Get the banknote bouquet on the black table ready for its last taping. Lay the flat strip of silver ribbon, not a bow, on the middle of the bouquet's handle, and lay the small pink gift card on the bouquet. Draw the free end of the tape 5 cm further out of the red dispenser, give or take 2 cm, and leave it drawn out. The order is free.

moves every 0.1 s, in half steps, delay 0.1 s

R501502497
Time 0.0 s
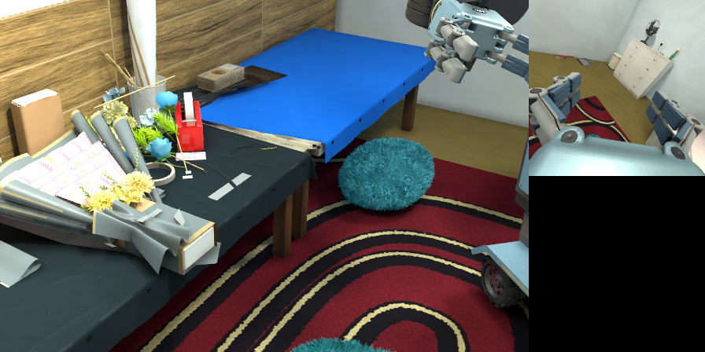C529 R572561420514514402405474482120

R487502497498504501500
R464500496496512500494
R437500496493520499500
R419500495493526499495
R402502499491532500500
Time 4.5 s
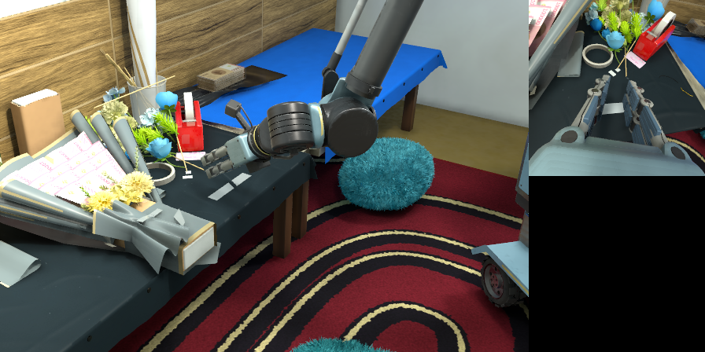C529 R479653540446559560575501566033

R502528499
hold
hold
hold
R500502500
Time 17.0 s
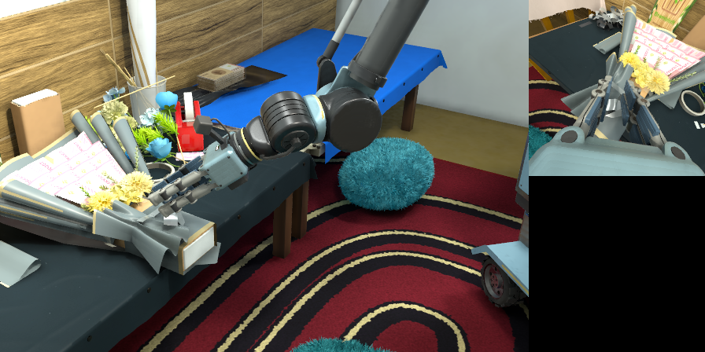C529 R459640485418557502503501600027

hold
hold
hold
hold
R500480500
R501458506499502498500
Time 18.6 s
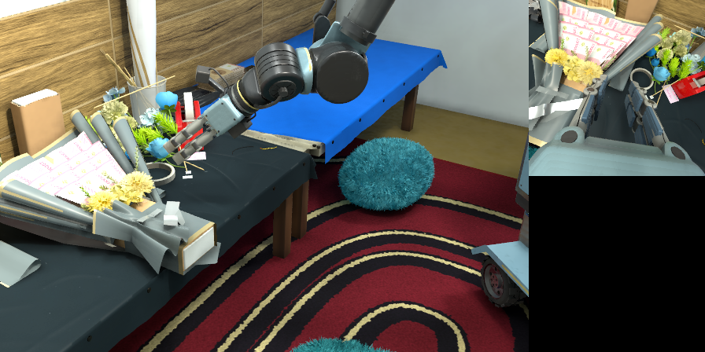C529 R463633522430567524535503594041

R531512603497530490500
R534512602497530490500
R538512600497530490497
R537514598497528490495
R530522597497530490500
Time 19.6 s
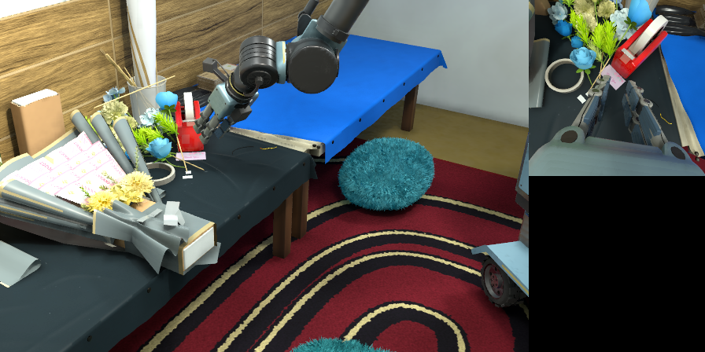C529 R471648571458577548576500566031

R471538522503510501500
R480526513501506502500
R489514505
R498506501500500500500
hold
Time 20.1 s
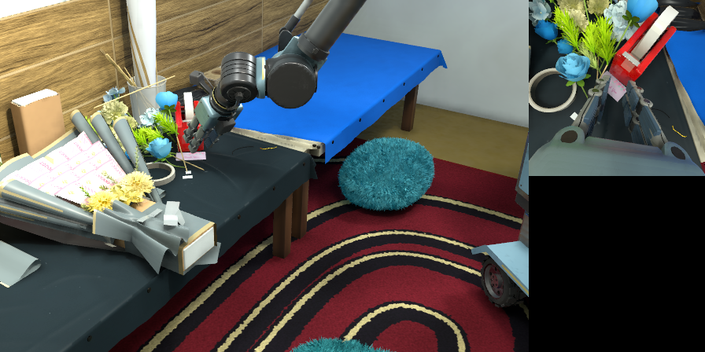C529 R465656576461577551580500561031

hold
hold
hold
R499500498
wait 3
R496512505
R492524511
R490530512500502500500
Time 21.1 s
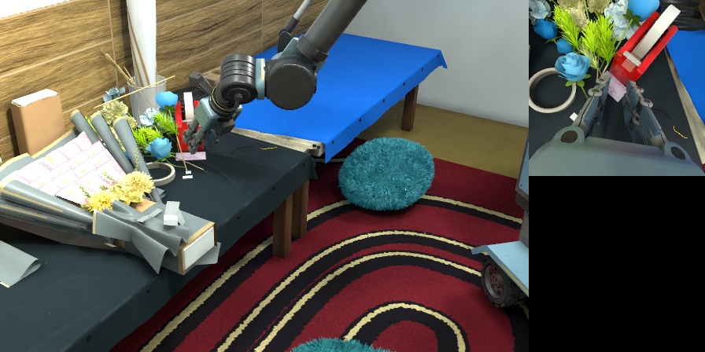C529 R464657577461577551579499561031

R493528508
R496524505
R497518504
hold
R499510503498500501487
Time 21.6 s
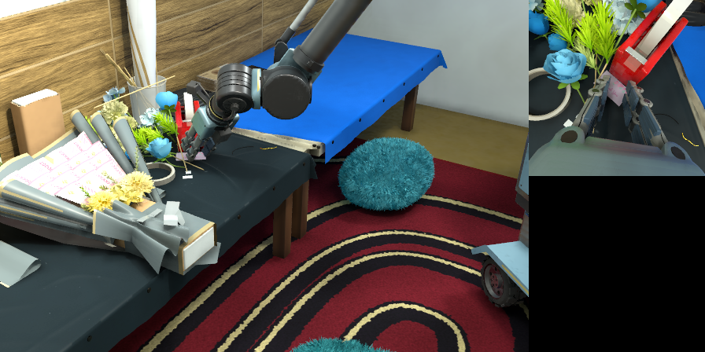C529 R463662578462577552580499560031

hold
R501510502
hold
R500510500501500502491
R500510500500500500491
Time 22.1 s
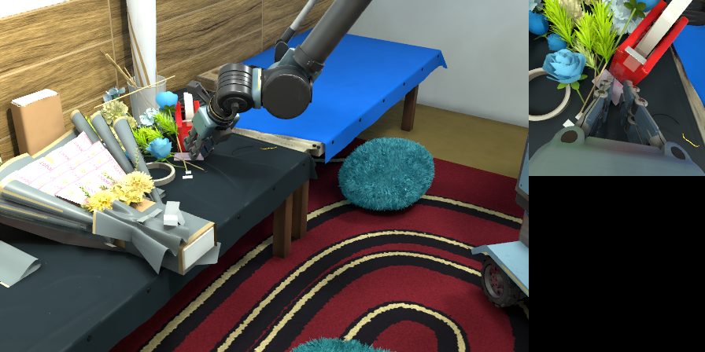C529 R463662578462577551580500560016

R497510499500500500494
hold
hold
hold
R500506500
R504498498
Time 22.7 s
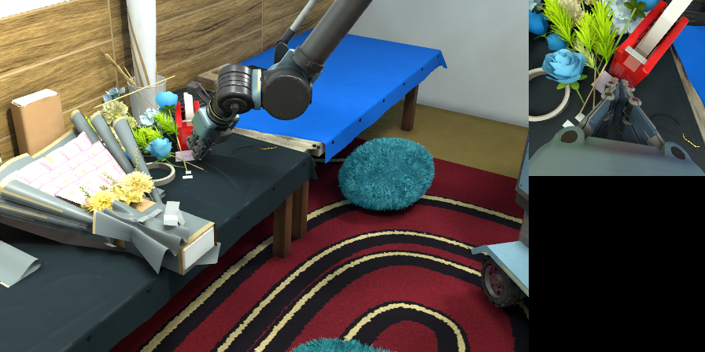C529 R463662578462577552580500560003

R509484495
R518466491
R527454486
R537448481
R535458480
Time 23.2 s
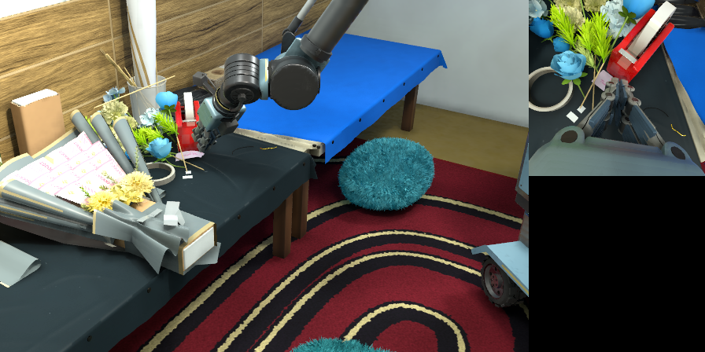C529 R466656577461577551580500560002

R520478487
hold
hold
R487512505
R472522512
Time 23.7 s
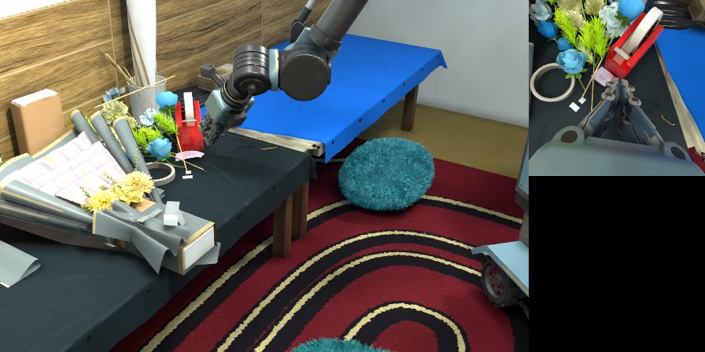C529 R471651574461577551580500560002

R464530517
R462530517
R467526515
R476520510
R488510504
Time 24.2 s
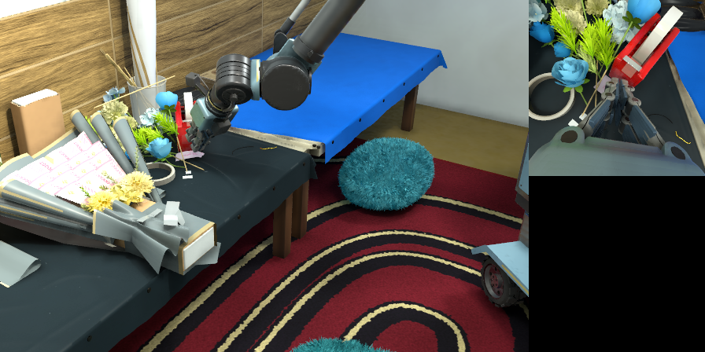C529 R462658578462577551580500560002

R496504502
hold
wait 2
R500506500
R500510500
R500514500
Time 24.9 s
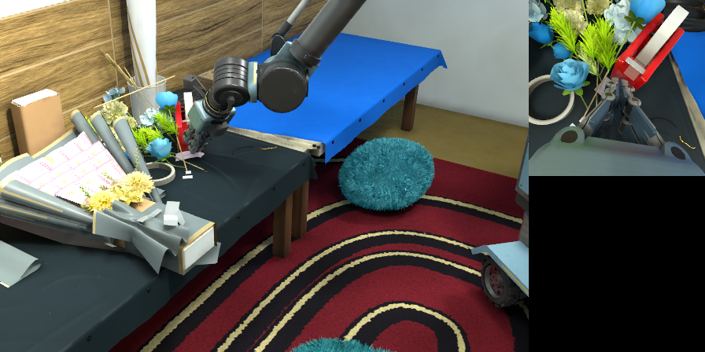C529 R461659579461577551580500560002

R501512497
R501514497
R499512498
R500514500
R500512500
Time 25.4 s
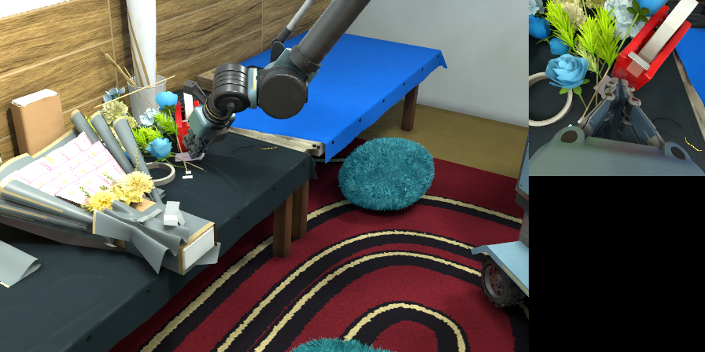C529 R461662579461577551580500560002

R500500500
hold
R500502500
hold
hold
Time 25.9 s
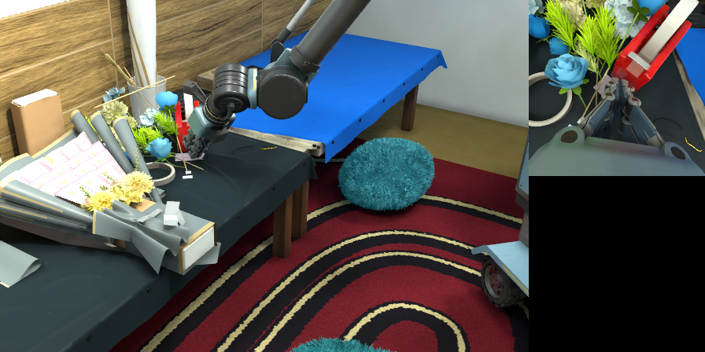C529 R461662579461577551580500560002

hold
R507502496
R514502493
R521502489
R526502489
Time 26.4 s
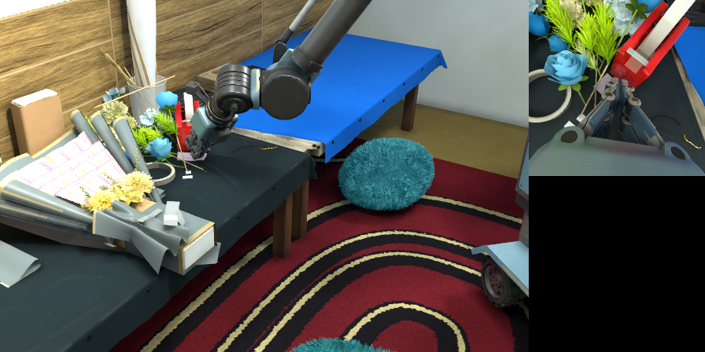C529 R463662578461577551580500560002

R528502488
R524502490
R518502491
R511500495
R504492495
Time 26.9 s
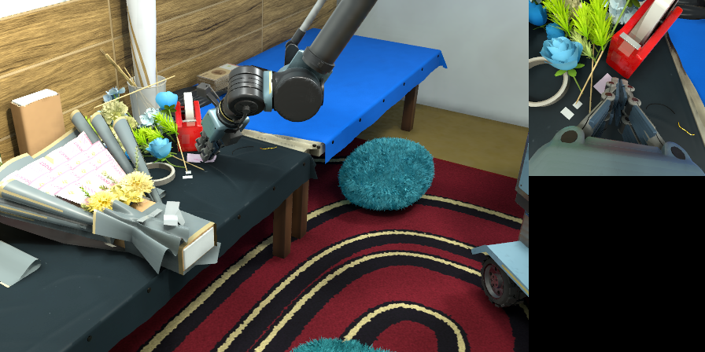C529 R468662576461576551580500560002

R502484499500500500529
R502480504503508501500
R501482511504516503500
R501488506504514503500
hold
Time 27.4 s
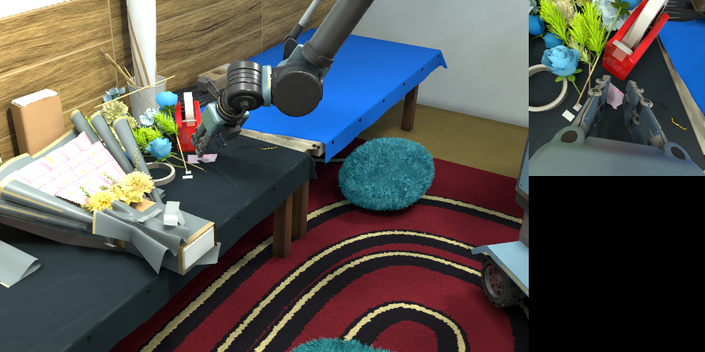C529 R469658577464575555584500555031

R500500500500502500500
hold
hold
R496508502
R494516505
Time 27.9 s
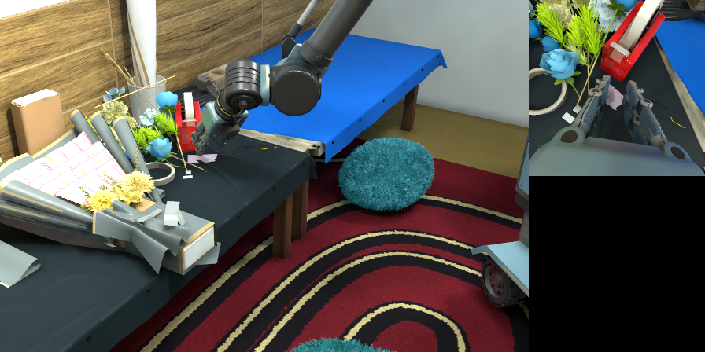C529 R469658577465575555585500553031

R494522505
R496522505
R496518502
R498514501
hold
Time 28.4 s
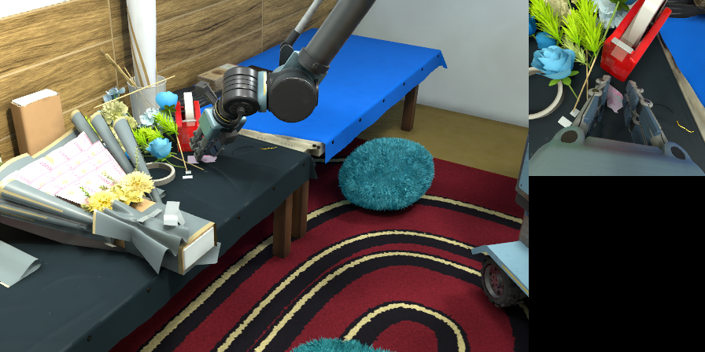C529 R468662578465575556585500553031

R498514501500500500490
R498516501499500498490
R498516501499500498490
R501516502500500500496
R501516502
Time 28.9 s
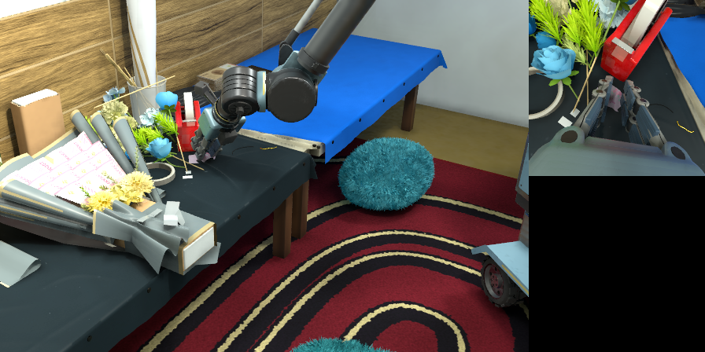C529 R468662578465576555585500553021

hold
R498516501499500498490
R498516501499500498490
R500514500500500500493
hold
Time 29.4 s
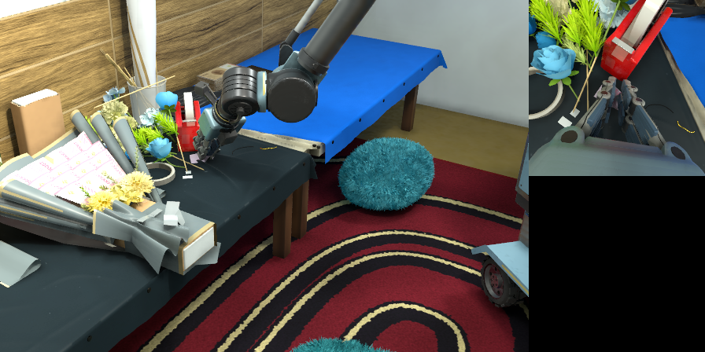C529 R468662578465575555584500553009

hold
R504502498
R508490498
R514472493
R522456486
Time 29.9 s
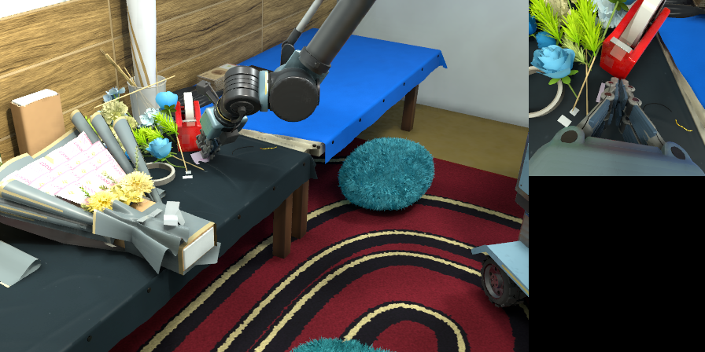C529 R468661578465575555585500553004

R530448480
R534448478
R529456478
R523466484
R513482491
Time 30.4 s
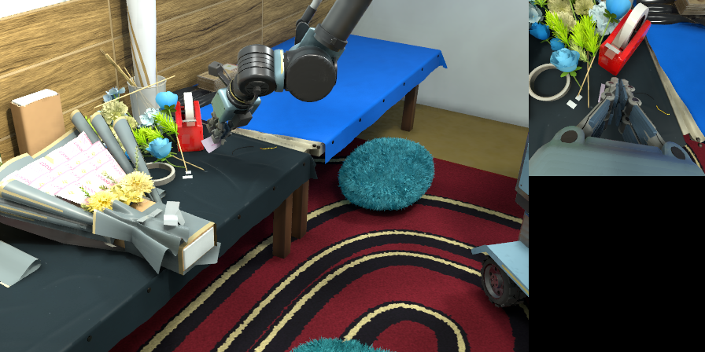C529 R475649573464575555584500554003

hold
hold
hold
R488482490503494501500
R477462481504488503500
R467444470502482504500
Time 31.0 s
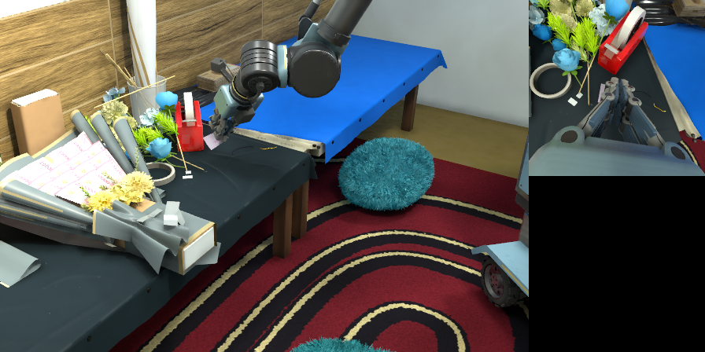C529 R476646572464575555584500555003

R461434464503478505500
R452426455504472507500
R443424446506468508500
R429442440506466508500
R416466433505464509500
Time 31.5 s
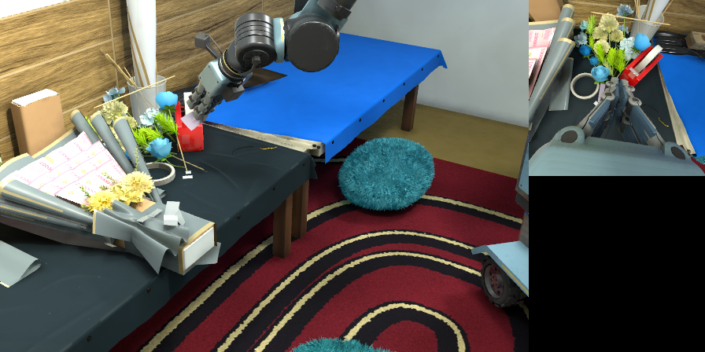C529 R467630563452572549572501569003

R410482430505462511500
R411488424505460511500
R416490420505460511500
R418490419505462511500
R421502417505464511500
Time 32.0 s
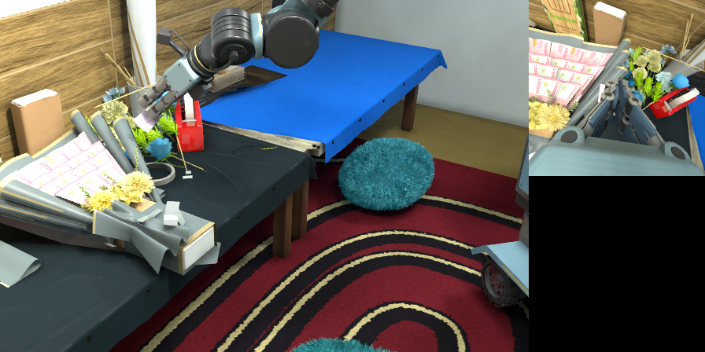C529 R443622543432565532544501590003

R425516420505466509500
R433536431504474507500
R443550446501482506500
R459556460500488504500
R473552473
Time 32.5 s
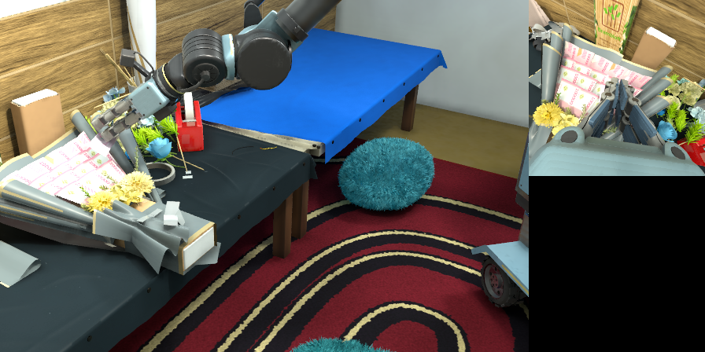C529 R426626526422560518522499598003

R487542484501496502500
R494530492500498500538
R499516498
hold
hold
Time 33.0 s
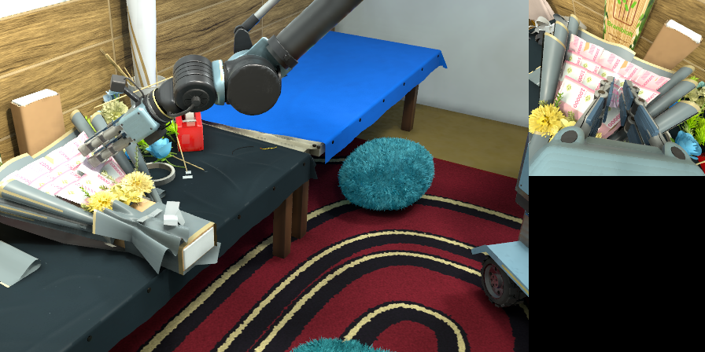C529 R420636522421559514517499598030

hold
hold
hold
hold
R501498497
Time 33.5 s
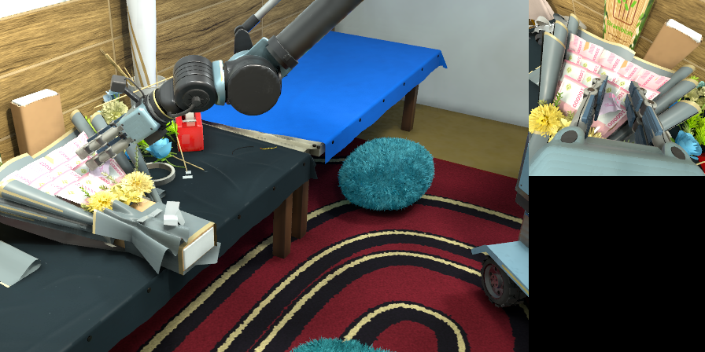C529 R420637522421559514517500598041

R505480497
R513458500
R522440509497506499500
R527438522496514497497
R528462542495524494500
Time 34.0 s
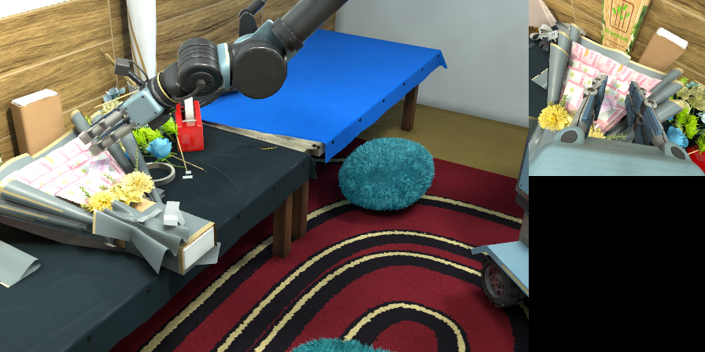C529 R424627523421560515520501598041

R528490560493532490500
R528506567490536489500
R530508563489536488500
R534510561489536488500
R537510559492538488496
